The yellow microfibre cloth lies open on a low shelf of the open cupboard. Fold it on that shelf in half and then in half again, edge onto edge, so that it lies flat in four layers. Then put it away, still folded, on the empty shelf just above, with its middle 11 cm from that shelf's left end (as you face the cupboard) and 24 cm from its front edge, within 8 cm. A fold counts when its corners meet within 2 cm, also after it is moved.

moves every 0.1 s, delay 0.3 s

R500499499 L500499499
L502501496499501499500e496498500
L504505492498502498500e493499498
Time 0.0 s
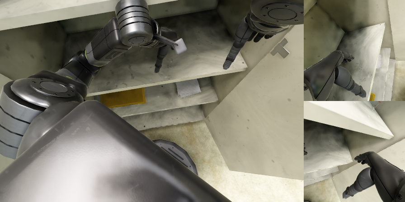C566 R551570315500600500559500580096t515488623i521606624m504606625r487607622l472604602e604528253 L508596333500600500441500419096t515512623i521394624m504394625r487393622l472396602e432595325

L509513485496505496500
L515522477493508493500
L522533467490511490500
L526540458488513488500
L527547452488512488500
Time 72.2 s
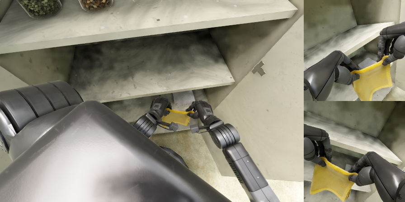C563 R542655315468590529506472596003t515532626i524548625m504552625r487547622l472549610e587620205 L518655317538590520484528405004t514466625i521448626m504447626r488452620l472451609e440617228

hold
hold
hold
hold
R500492503500499500500 L499491503e496502505
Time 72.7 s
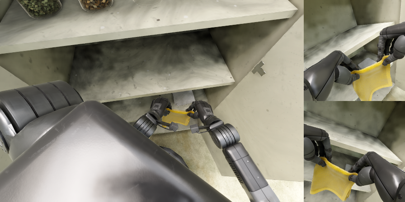C563 R542655315468590529506472596003t515532626i524548625m504552625r487547622l472549610e587620205 L518655317538590520484528405004t514466625i521448626m504447626r488452620l472451609e440617228

R500481507 L499482506500499500500e490504513
R499466512501498500500 L498466510501498500500e483508525
R499455517502497500500 L498456514502497500500e480510538
R498449520503496500500 L497449517503497500500e481513548
R498447523504496499500 L496448520504496499500e484513557
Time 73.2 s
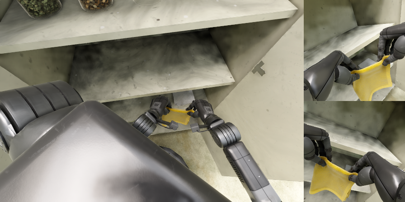C563 R542651316467590528505472596003t515532626i524548625m504552625r487547622l472549610e589619208 L517651319538590520484528405004t514466625i521448626m504447626r488452620l472451609e437619233

R496452529505496499500 L495451525505496499500e491512556
R494456536507496500500 L493456532507496500500e501509547
R493461541508496500500 L492460537508496500500e509507538
R493463543509496501500 L492463539509496500500e510506534
R493466545510496500500 L492465542510496499500e508504535
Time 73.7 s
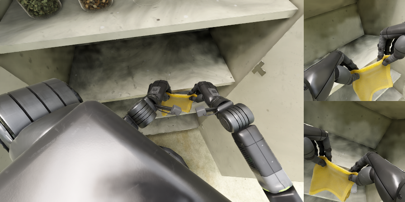C563 R540627327466588532500465594003t515532626i524548625m504552625r487547622l472549610e592613223 L515627328538588529491535407004t514466625i521448626m504447627r488452620l472451609e432624256

R493469547511496501500 L491469544511496499500e505502535
R491473549512496501500 L491472546511496499500e502499534
R491476550512497501500 L490475547512497500500e500497533
R491478551512498501500i495485493 L490478549512497500500e498495532
R491481552511498501500 L490481549511497500500e497494530
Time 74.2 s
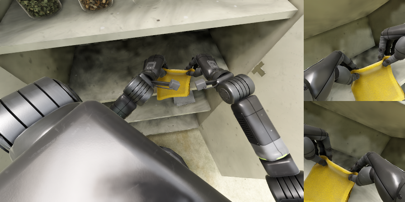C563 R536610349462582543494451587003t516533626i525549625m504552626r487547622l472549610e590606242 L511610349536582545497549413003t514465625i521447626m504446627r488452620l472451609e435626274

R491485553510498501500e486467540 L490485551510498500500
R491489553509499500500t505536485i499483493e489455542 L490489551508499500500
R492494548507500500500e489449541 L491494547507500500500
R493496544506501501500e485443540 L492495541506500499500
R495497538505501501500e477444536 L493497535505500500500
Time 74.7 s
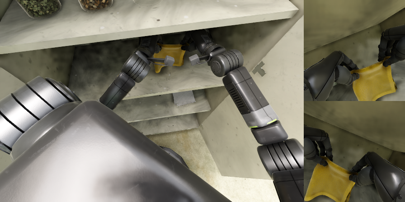C563 R530601374459573555491437577003t513533626i520550625m504552626r487547622l472549610e583591260 L506601374534573560500564423003t514465625i521447626m504446627r488452620l472451609e433622289

R497496530504500500500e470454529 L495497527504500500500
R500494521504501500500e471468520 L497497519
R501495510e481485510 L499498508
Re492495504 L500498501
hold
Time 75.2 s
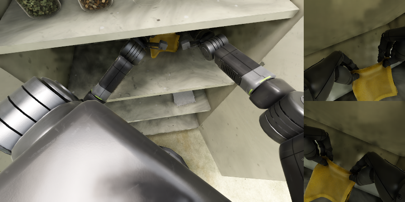C563 R527600393458568561492431572003t514534626i520552626m504553626r487547622l472549610e573568275 L502599392534568566500570428003t514465625i521447626m504446627r488452620l472451609e432619297

hold
R501499499500500499500
L499499499
hold
hold
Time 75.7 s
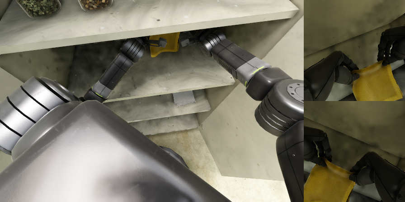C563 R527599395458567562492430571003t514534626i520552626m504553626r487547622l472549610e571566277 L502599394534567566501570428003t514464625i521447626m504446627r488452620l472451609e432619297

hold
hold
hold
hold
hold
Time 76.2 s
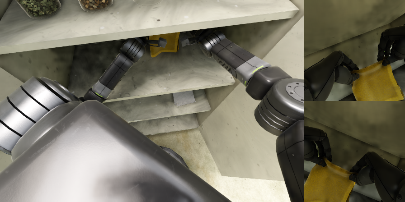C563 R527599395459567562492430571003t514534626i520552626m504553626r487547622l472549610e571566277 L502599394534567566501570428003t514464625i521447626m504446627r488452620l472451609e432619297

hold
hold
hold
hold
hold
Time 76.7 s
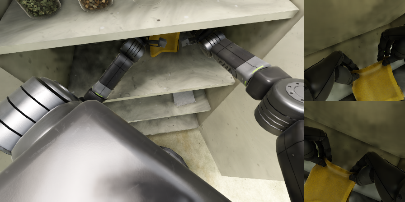C563 R527599395459567562492430571003t514534626i520552626m504553626r487547622l472549610e571566277 L502599394534567566501570428003t514464625i521447626m504446627r488452620l472451609e432619297

hold
hold
hold
hold
hold
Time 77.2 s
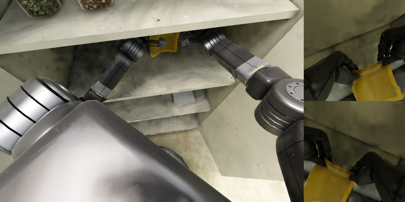C563 R527599395459567562492430571003t514534626i520552626m504553626r487547622l472549610e571566277 L502599394534567566501570428003t514464625i521447626m504446627r488452620l472451609e432619297

hold
hold
hold
hold
hold
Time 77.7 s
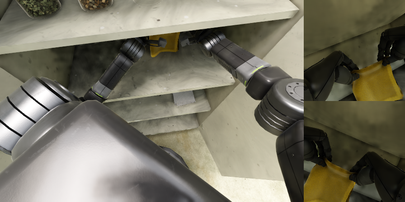C563 R527599395459567562492430571003t514534626i520552626m504553626r487547622l472549610e571566277 L502599394534567566501570428003t514464625i521447626m504446627r488452620l472451609e432619297

hold
hold
hold
hold
hold
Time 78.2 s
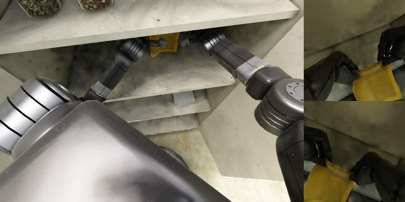C563 R527599395459567562492430571003t514534626i520552626m504553626r487547622l472549610e571566277 L502599394534567566501570428003t514464625i521447626m504446627r488452620l472451609e432619297

hold
hold
hold
hold
hold
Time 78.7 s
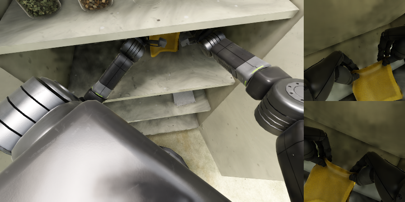C563 R527599395459567562492430571003t514534626i520552626m504553626r487547622l472549610e571566277 L502599394534567566501570428003t514464625i521447626m504446627r488452620l472451609e432619297

R501504495 L500504496501500500500
R501511492 L500511493
R502520486 L501520487501500500500
R501525481 L501525482
R501525474 L502524474501500500500
R501519468 L502519468
R502514463 L502514464
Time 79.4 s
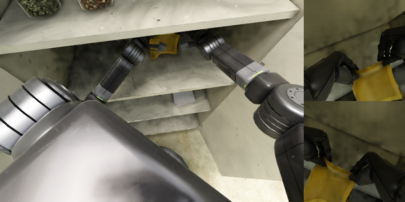C563 R527605392459567562492430571003t514534626i520552626m504553626r487547622l472549610e574574273 L502605391534567566501570429003t514464625i521447626m504446627r488452620l472451609e433622290

R503512462 L502514463
R503513463501500500500e507539464 L502515463e501504460
R503516464e507532466 L502517464e501502459
R503518465 L502518465e496498463
R503520465 L502519465e490495468
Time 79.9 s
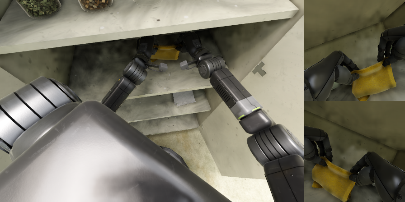C563 R528614377459567562492430571003t514534626i520552626m504553626r487547622l472549610e579599256 L503614376534566567501571430003t514464625i521447626m504446627r488452620l472451609e435626271

R502520466 L502520465e486493473
R502521466501500500500 L502521466501500500500e485492475
R502522467 L502522467e486491477
R502522467502499501500 L502523467502500500500e485490481
R503522468 L502522468e487490482
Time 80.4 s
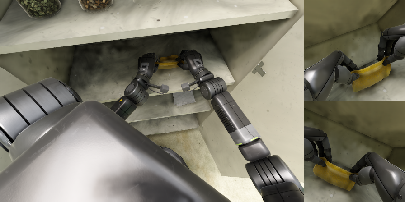C563 R529623361459567562492429570003t514534626i520552626m504553626r487547622l472549610e580612240 L504623359534566567501571430003t514464625i521447626m504446627r488452620l472451609e430624255

R503522469502500500500 L502521469502500501500e487491487
R502517476 L502516476e489493493
R501513483501500500500 L502512483501500500500e491495498
R501506492 L501506492e495497500
hold
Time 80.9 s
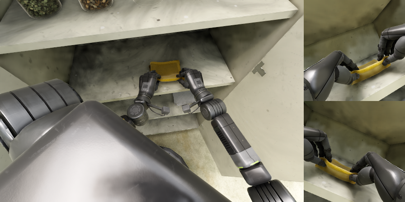C563 R530634345459565564492427568003t514534626i520552626m504553626r487547622l472549610e581619225 L505634344534564569501573432003t514464625i521447626m504446627r488452620l472451609e424619248

hold
hold
hold
hold
hold
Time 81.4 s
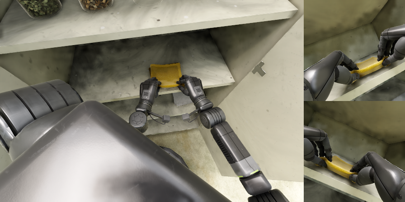C563 R530637342459565564492427568003t514534626i520552626m504553626r487547622l472549610e582619224 L505637341534564569501573432003t514464625i521447626m504446628r488452621l472451609e423619248

R502500501 L501499502
hold
L500500501
L500500500
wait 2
Rt504530488i500486494m500494497r500503501l499503501 L501499500t504474490i499514495m501508496r499496501l499496502
R502499499t502508496i501507501m500510500r499513502l497515503 L501499499500499501500t502500500i501490502m500486501r499482504l495480504
R502498498t501482500i501526501m500522500r498529501l498531501 L501498498500498501500t501532501i501464501m500464500r499461504l497460500
R502498497t501471499i500531499m500525499r500537500l501529500 L502498497500497501500t501543499i500458500m500460499r499453500l501457494
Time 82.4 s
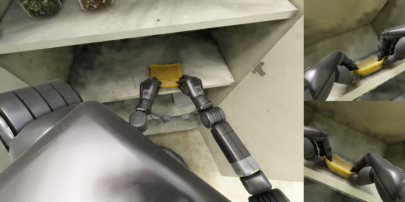C563 R530637343459565564492427568004t514535626i520552626m504554626r487548622l472550610e582619224 L505637341534564569501573432004t514464625i521446627m504445628r488451621l472450610e423619248

R501497497t500469499i499527497m500520499r501526498l503523497 L503498496500497501500t500540497i499464497r501466497l503472493e504502498
R501498497t500484499i500513498m500514499l502512497 L503500496500497501500t500527496i500479496m500484497l503489496e502502502
R501498497t500496500l502506498 L503502496499498502500t500527495i500490497m500493498r501495498l502493497e500501504
R502498498l501504499 L503502496499498502500t500528494e500501504
R503498498t500501500m500501500l500504499 L503503495499497501500t500530493e502501501
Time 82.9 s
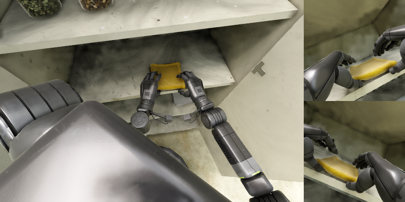C563 R531636341459565565492427568064t515506624i521587625m504583625r487586622l472585611e583619223 L505635340530564571503574433072t515490626i521405627m504402627r487400622l471404607e425620248

R505497497i500499500 L502497497499496501500t500505499e505502498
R513494496498500501500 L503492496496495501500t500493503e509504498
R523491496497501502500 L504487494492493501500t500490504e512506502
R533489497496502502500 L506482493489491501500t500493502e518509505
R539488499495503502500 L506481494487489502500e526511507
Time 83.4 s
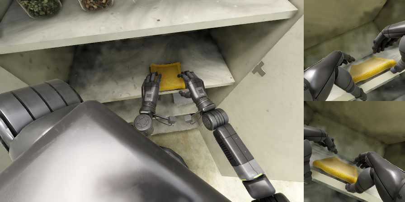C563 R533635340459565564492428568065t515507624i521587625m504587625r487587622l473589609e585619221 L506635338524566571505572431096t515514622i521403627m504399625r488399621l472401605e427621248

R546488502494506501500 L507484500486489502500e534514513
R549487505494508501500 L509488507485488502500e540515521
R545490506494509501500 L510492515485488502500e544515530
R535492506495508501500 L512495519485488502500e547512535
R520497503 L512498522485489502500e547509539
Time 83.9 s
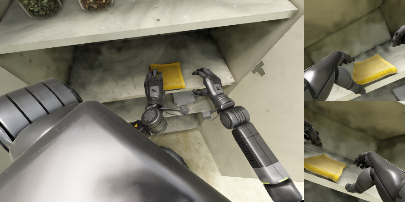C563 R552629340462569561499434575065t515507624i521586625m504587625r487587622l472589609e595613219 L508628337511580558517556419091t515507624i521403627m504399625r488399621l472401605e440626253

L511497522485489502500e546504539
R501499500 L511496523485488502500e548500536
L511497523485488502500e546495537
L511501525485489502500e539492540
L509504528485490501500e534489537
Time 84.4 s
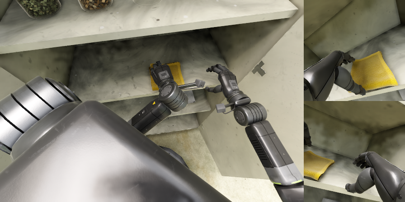C563 R562627341466572561505437577065t515507624i521586625m504587625r487587622l472589609e597612218 L513627346499593537532536412091t515507624i521403627m504399625r488399621l472400605e462630271

L507507528487492501500e528489530
L504507523490494500500e518490524
L502505513494497500500e507494516
Le501497508
hold
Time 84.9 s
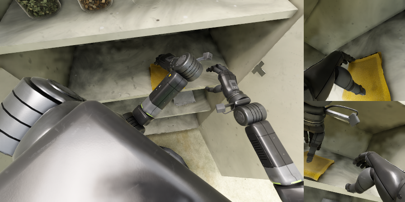C563 R561627341466572561505437577065t515507624i521586625m504587625r487587622l472589609e596612218 L517629357493599514545516412091t515507624i521403627m504399625r488399621l472400605e477625287

hold
hold
hold
R499499500 L499499499
hold
R498498499
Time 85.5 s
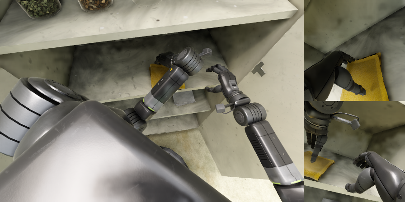C563 R561628341466572561505437577065t515507624i521586625m504587625r487587622l472589609e596612218 L517630359493599512546514412091t515507624i521403627m504399625r488399621l472400605e478625289

hold
R499499499
hold
L499500500
L497503500497499498500
L495506500493499495500
L494511500491499494500
L494514501492500495500
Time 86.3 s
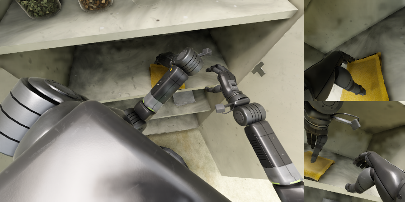C563 R561628341466572561505437577065t515507624i521586625m504587625r487587622l472589609e596612218 L517630359494599511547513413091t515507624i521403627m504399625r488399621l472400605e478625289

L496515500495500497500
L498511500
L499506499
hold
hold
